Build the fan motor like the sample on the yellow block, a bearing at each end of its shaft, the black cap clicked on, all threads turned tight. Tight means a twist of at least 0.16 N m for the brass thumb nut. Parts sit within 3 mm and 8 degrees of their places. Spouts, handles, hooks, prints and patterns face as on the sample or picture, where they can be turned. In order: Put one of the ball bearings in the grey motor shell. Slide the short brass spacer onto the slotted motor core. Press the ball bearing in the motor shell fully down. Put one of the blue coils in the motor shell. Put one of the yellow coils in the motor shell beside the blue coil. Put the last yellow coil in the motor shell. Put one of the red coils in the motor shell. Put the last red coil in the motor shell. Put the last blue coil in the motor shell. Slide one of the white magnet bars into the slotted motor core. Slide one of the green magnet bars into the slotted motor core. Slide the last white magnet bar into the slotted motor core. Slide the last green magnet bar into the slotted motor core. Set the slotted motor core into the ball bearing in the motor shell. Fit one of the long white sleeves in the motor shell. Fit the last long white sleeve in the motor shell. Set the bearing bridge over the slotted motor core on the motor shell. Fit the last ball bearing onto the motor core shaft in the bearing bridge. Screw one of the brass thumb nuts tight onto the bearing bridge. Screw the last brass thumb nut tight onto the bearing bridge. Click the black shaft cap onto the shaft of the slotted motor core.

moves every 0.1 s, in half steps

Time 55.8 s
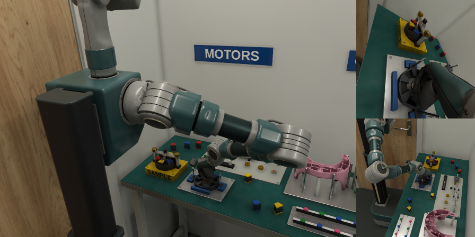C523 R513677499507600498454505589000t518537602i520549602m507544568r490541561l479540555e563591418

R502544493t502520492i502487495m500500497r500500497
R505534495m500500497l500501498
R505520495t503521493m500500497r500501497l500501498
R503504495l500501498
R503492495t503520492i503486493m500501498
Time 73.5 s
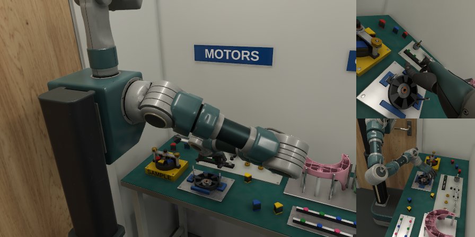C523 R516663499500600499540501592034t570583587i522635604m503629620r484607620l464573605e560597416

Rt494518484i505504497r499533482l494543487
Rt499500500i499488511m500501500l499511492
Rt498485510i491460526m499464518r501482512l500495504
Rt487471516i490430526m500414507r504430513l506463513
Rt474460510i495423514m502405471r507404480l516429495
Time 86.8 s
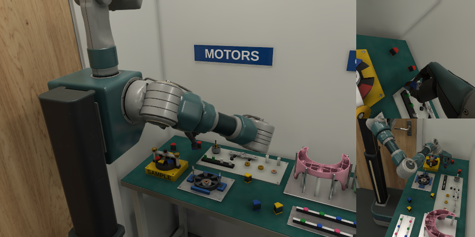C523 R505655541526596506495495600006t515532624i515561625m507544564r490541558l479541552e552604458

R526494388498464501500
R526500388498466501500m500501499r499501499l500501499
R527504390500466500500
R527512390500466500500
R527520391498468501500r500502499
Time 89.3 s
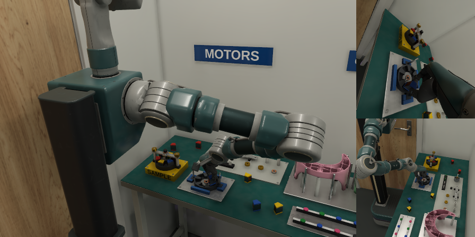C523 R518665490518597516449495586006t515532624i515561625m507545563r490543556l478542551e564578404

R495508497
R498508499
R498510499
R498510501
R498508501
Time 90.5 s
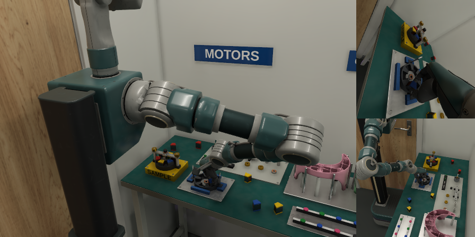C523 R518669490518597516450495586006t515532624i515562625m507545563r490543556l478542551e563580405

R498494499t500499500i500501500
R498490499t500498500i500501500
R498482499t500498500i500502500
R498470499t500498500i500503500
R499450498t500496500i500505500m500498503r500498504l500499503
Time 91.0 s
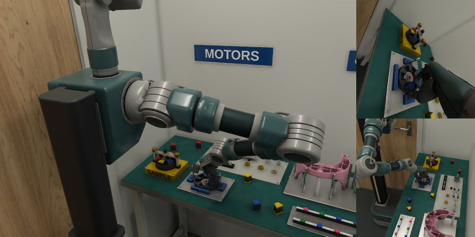C523 R518665490518597516449495586011t515529624i515564625m507545563r490543556l478542551e564578403

R505436495499502502500t500496500i500505500m500498505
R531446477497502505500m500499509r500498507l501498506
R560466459495504505500t500498500m500500506l500499503
R572484452496504507500l500500503
R569494455496506507500m500500502r500500502l500500502
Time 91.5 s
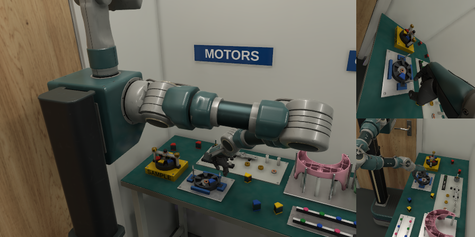C523 R529654483515598513452496587017t515525624i515569625m507543571r490541563l478540556e561564392

R564498458496506507500m500500502r500500502
R558500462496504507500r500500502
R555500465496504507500m500501502r500500502l500500501e486474477
R557502464496506507500e485484473
R564502458496506509500e483496474
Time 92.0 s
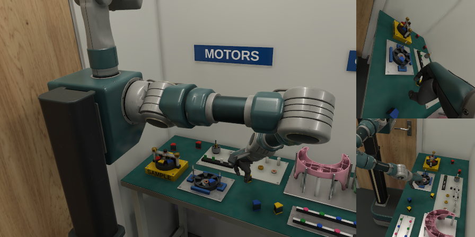C523 R546654473508599508456496590017t515524624i515569625m507544574r490541566l478540559e556555384

R570508453494506510500l501499501
R572518452497506511500
R571528454496504509500
R564534460498504507500
R555534467497504505500
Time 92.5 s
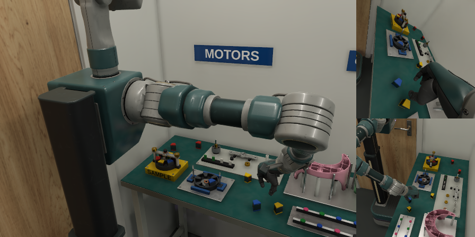C523 R565660460500600504461496592017t515524624i515569625m507544574r490541566l479539560e555557381

R542528472497502505500
R530520480
R514510490
R501502498
hold
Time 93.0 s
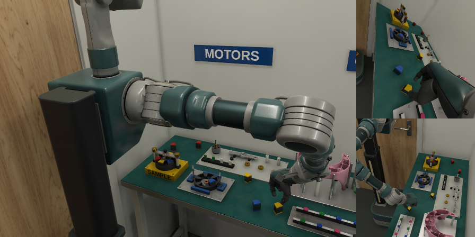C523 R572665456497600503462496592017t515524624i515569625m507544574r490541566l479539560e556560383

hold
hold
R498510499500502500500
R497520497
R497524497499502498500
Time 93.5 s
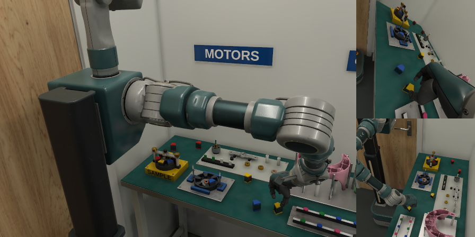C523 R572668455497600503463496593017t515524624i515569625m507544574r490541566l479539560e557560384

R498524499
R498520501
R498512501
R498506501
hold
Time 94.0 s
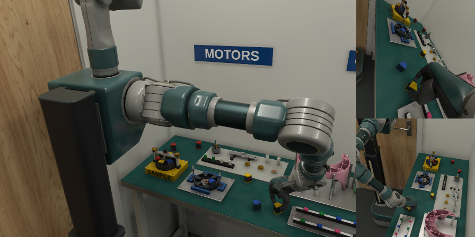C523 R572672455498600503463496593017t515524624i515569625m507544574r490541566l479539560e558562387

R498500501
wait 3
Rt500504500i499495500
hold
Ri500495500
Rt500503500i501494500
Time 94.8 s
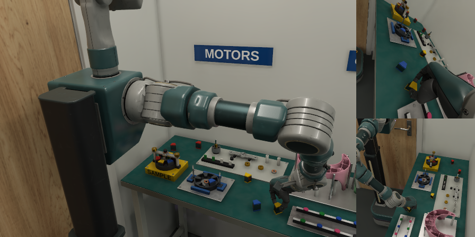C523 R572672455498600503463496593011t515528624i515565626m507544574r490541566l479539560e558562387

Rt500503500i501494500
Rt500503500i501494500
Rt500499500i500498499
Rt501506498i501493497m500500499r500500499l500500499
Rt501513496i502487495m500500497r500500497l500500497
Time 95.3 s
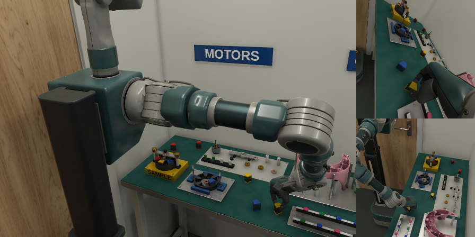C523 R572672455498600503463497593008t515529624i516560625m507544574r490541566l479539559e558562387

Rt502518495i503484495l501500497
R490488503m500500497r500500497
R478470510m500500497r500500497l501501498
R461452518i502484494m500500497l500500498
R446438529m500500497r500500497l500500498
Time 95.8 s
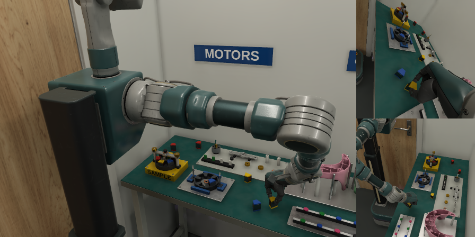C523 R567665458498600503463497593007t515530624i517560626m507544569r490540561l479540555e557560384

R435434536m500500497r500500497l500500498
R427434538
R422444541m500500497r500501497l500501498e491486490
R415460547
R416476549501502502500m500500497l500501498
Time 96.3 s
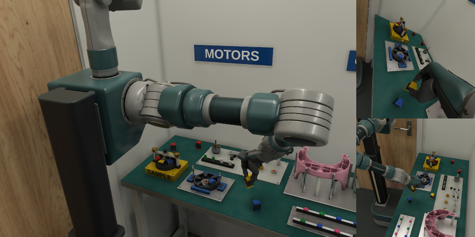C523 R547651469499600503463497593007t515530624i517560626m507544565r490541557l479540552e554554381

R421490544499504502500
R426498540498506501500t502516495m500501498r499501499l500501499
R433500536500510500500
R438500533500514500500
R442500530500516500500r500501499
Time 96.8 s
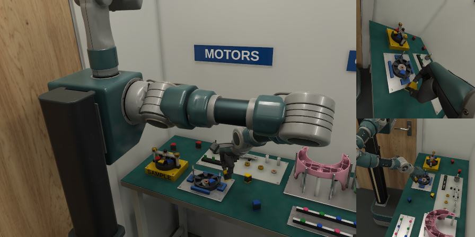C523 R530651479498600502471497596007t515530624i517560625m507545563r490542556l478541551e558559388

R444500529500520500500
R444500529500528500500
R444500529500536500500
R444502531502542499500
R447510533502548499500
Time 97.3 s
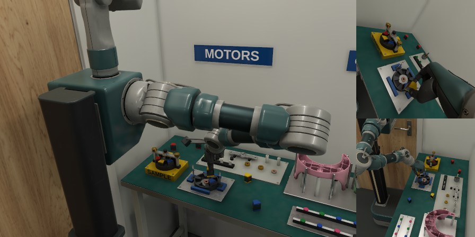C523 R516651487499600503501497600007t515530624i517560625m507545563r490543556l478542551e563570398

R463510524502538499500
R484504510
hold
hold
hold
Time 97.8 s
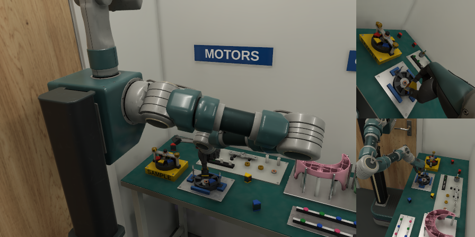C523 R513652489500600504514496599007t515530624i517560625m507545563r490543556l478542551e564578406

hold
R495506503500512500500
R493512504500524500500
R488516503500528500500
R488514501499526498500t503516495
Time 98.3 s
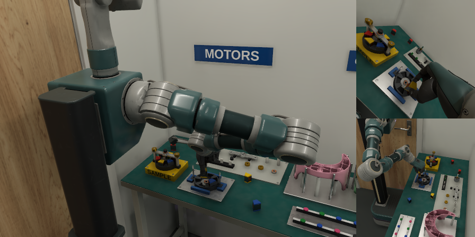C523 R512655490500600504529496596007t515530624i517560625m507545563r490543556l478542551e564584410

R490514503498526499500
R490514503498528499500
R490516503499528498500
R490516503499524498500
R494520502500514500500
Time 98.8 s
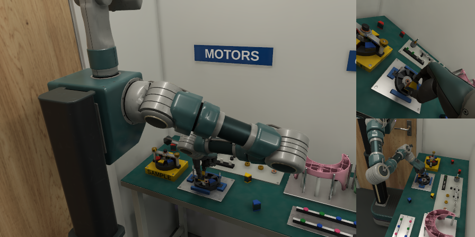C523 R510659491502600503550497586007t516530624i517560625m507545563r490543556l478542551e562595417

R496524501500506500500
R498522499
R498514499
hold
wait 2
R498500499
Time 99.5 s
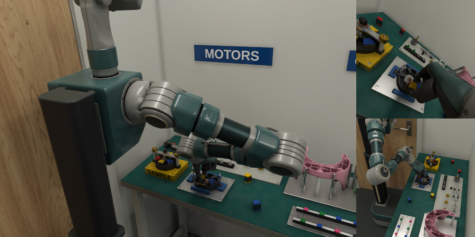C523 R510663491502600502552497586007t516530624i517560625m507545563r490543556l478542551e561598418

R499504498
R501508498
R499508498
R498508499500498500500
R498510499
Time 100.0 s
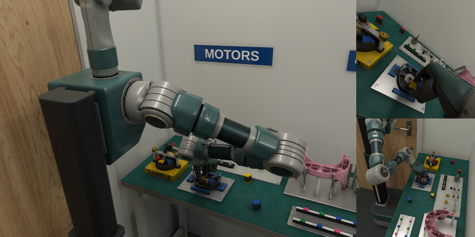C523 R510665490501600502551497586007t516530624i517560625m507545563r490543556l478542551e560598417

R498510499
R498510501
R498508501
R498508499
R496506499
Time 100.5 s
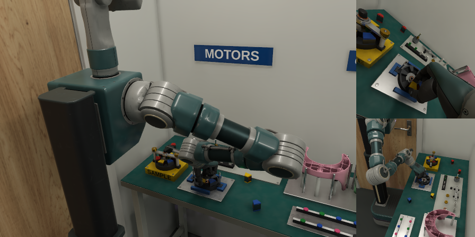C523 R510668490501600502551497586007t516530624i517560625m507545563r490543556l478542551e560599417

hold
R498502499
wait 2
R498498499t501508498i501492498
R498496499t500499500i500499500
R498494501i500501500
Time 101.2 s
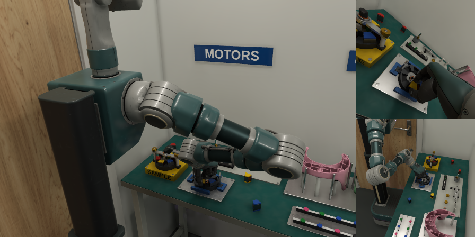C523 R510668490501600502551497586008t516530624i516560626m507545563r490543556l478542551e560599417

R498490501t500498500i500501500
R498480499t500499500i500502500
R502470499t500498500i500502500
R518458504500504500500t500495500i500508499m500498503r500500503l500500502
R539450508500506500500t499496500i499507499m500499506r500499504l500499503
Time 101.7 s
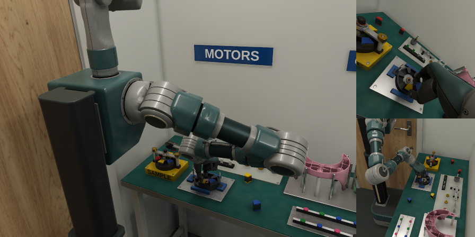C523 R512662491501600502552497586013t516526624i516564626m507545563r490543556l478542551e561596416

R562446515500508500500t499498500i499506500r500498507l501498506
R579448516500510500500m499500506e517428469
R590462520502512499500m499500506r500500504l500500503e512432468
R595482523502514499500r500500502l500500502
R595506523500514500500m500500502r500500502l500500502
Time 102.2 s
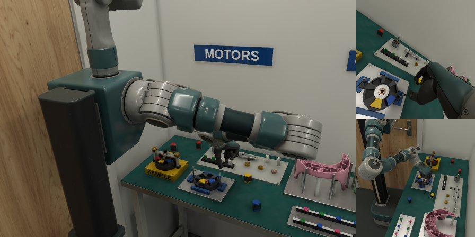C523 R533652496502600503560497580018t515524624i516570626m506544573r490541564l478540557e565580409

R590524520499512498500m500500502l501499502
R579538516501510498500m500500501r500500502
R563546512502508499500
R546542511502506499500
R533532508
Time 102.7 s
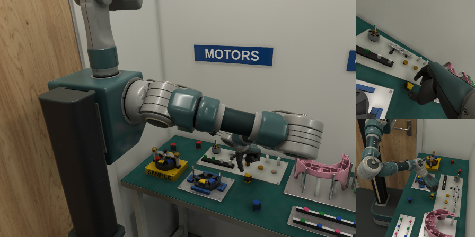C523 R553662500502600503566497575018t515524624i516570626m506544574r490541566l479539559e565581409

R518518504
R504506499500502500500
hold
hold
hold
hold
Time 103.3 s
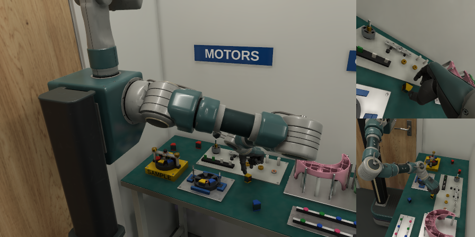C523 R556664501502600503567497574018t515524624i516570626m506544574r490541566l479539559e565581410

R496510501499500498500
R494520502501498498500
R496526501
R498526501
R498522501
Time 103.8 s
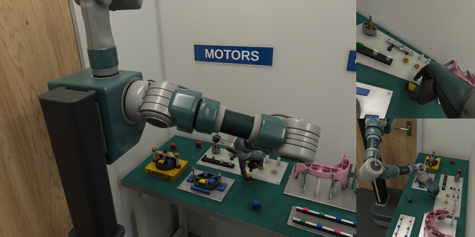C523 R555669501503600503566496575018t515524624i516570626m506544574r490541566l479539559e564584411

R498514499
R498506501
R498502501
hold
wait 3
Rt500502500i500496499
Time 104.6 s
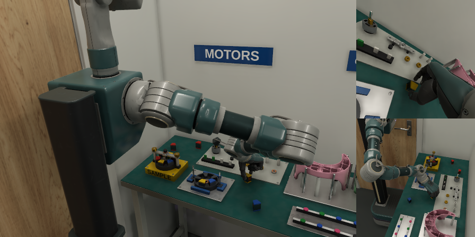C523 R556672501503600503566496575018t515524624i516570626m506544574r490541566l479539559e564585412

Rt500504500i500494500
Rt500504500
Rt500504500i500496500
Rt500504500i500494500
Rt500504500i500494500
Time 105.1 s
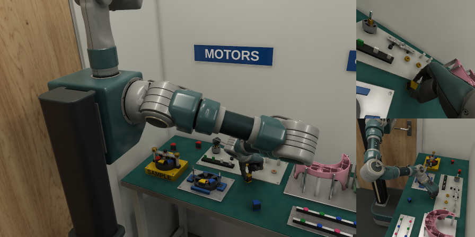C523 R556672501503600503566496575009t515529624i516563626m506544574r490541566l479539559e564585412

Rt500504500i500495500
Rt500503499i500496498
R496500499t501510497i502491496m500500498r500500498l500500498
Rt501516495i502485494m500500497r500500497
R494496500t502517494i503484494l501500497
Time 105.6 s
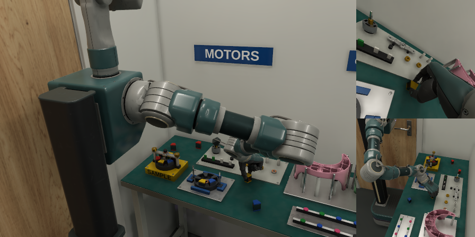C523 R555672501503600503566496575006t515530624i516560625m506544572r490541564l479539558e564586412

R482480501500498500500m500500497r500500497
R466462503500494500500m500500497r500500497l501501497
R442450507500490500500t501516495m500500497
R422450508499486498500m500500497r500500497l500500498
R405468508499484498500m500500497l500500498e502510524
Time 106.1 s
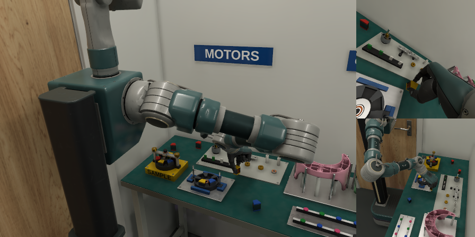C523 R542662503503600504560495580006t515531624i516560625m506544568r490541560l479540554e564585412

R397486511500484500500
R404498511500484500500m500500497r500501497l500501498
R413506508498486501500
R431512506
R450514505500496500500t502516496m500501498r500501499l500501499
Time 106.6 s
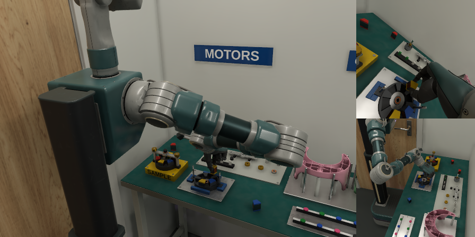C523 R520663505503600503551496586006t515531624i516560625m506544564r490541557l479540552e562594422

R472510503
hold
Rr499501499
hold
hold
R499502498501500502500
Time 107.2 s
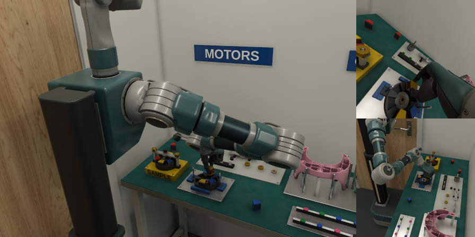C523 R518664505502600504551496586007t515531624i516560625m506545563r490543556l478541551e561597424

R501506496499500502500
R501508496
R498508499
R496508499t503516495
R498512499
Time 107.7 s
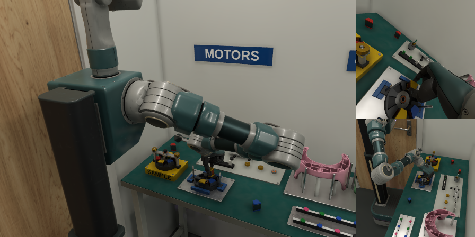C523 R518665505501600503551497586006t515531624i516560625m506545563r490543556l478541551e561597424

R498498499
R499496496
hold
hold
hold
hold
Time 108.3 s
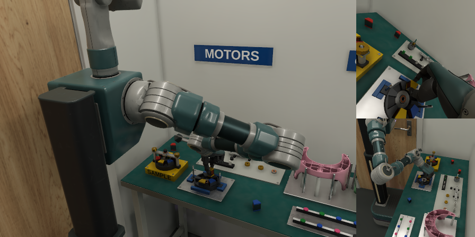C523 R518665505501600503551497586006t516531624i516561625m506545563r490543556l478541551e561597423

hold
R498500499500502500500
R498502499
R498506499
R498510499
R498512499
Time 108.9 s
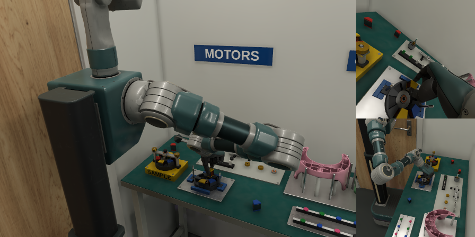C523 R518666505501600503551497586006t516531624i517561625m506545563r490543556l478541551e561597423

R498510499
R498510499
R498508499
R498504499
hold
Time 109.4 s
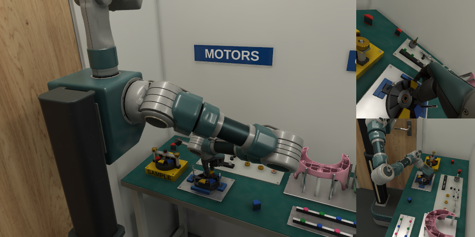C523 R518669505501600503551497586006t516531624i517561625m506545563r490543556l478541551e561599423

R498500501
hold
Rt501513496i501487496
Rt500506499i500494499
R498498499t500499500i500501500
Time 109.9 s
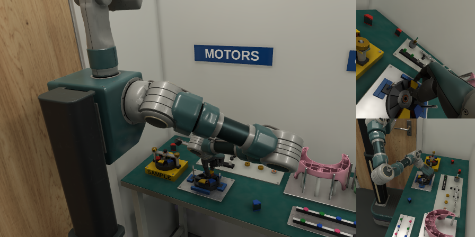C523 R518669505501600503551497586007t516531624i516561625m506545563r490543556l478541551e561599424

R498494499t500499500
R498492499t500499500i500502500
R498484499t500498500i500502500
R498472501t500496500i500505500m500500501r500500501
R495464514t500495500i500506500m500501504r500498504l501498503
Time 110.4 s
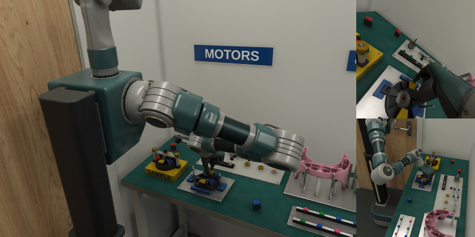C523 R518665505501600503551497586012t516528624i516564625m506545563r490543556l478541551e561597423

R493460529t499496500i499505500m500498507r500499504l500498505
R491470558m500498508r500499507l500499504
R489486584m500499507r500499505l500500502e490516571
R486496597m500499503r500499505l501500502e485520583
R487498599m500500502r500500502e478520582
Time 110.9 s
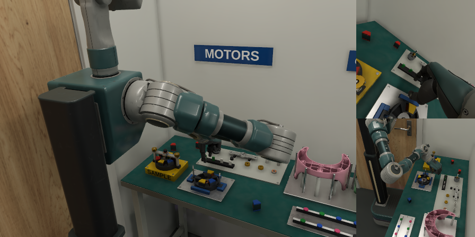C523 R517660522501600503551497586018t515524624i515570625m506543573r490540564l478540556e559600438

R487500599m500500502r500500502e474518581
R487498599l500500502e471514580
R484500597e468512577
R484500597l500500502e464510576
R486504597e460506575
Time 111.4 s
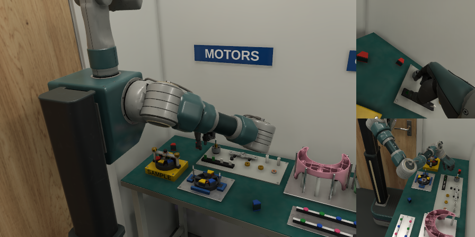C523 R513660548501600502551497586018t515524624i515570625m506543574r490540566l478539559e551604460

R488510596e457504571
R487514586e457504563
R489514575e458504554
R491512560504502499500e464502545
R494508547e470502535
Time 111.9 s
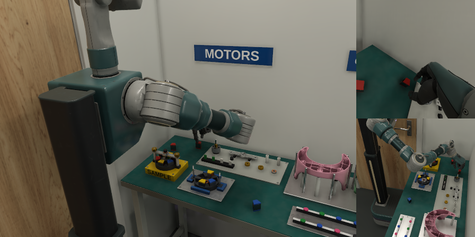C523 R511664570502600503552497586018t515524624i515570625m506543574r490540566l478539559e540605476

R495504528
hold
hold
hold
R498512499499498498500
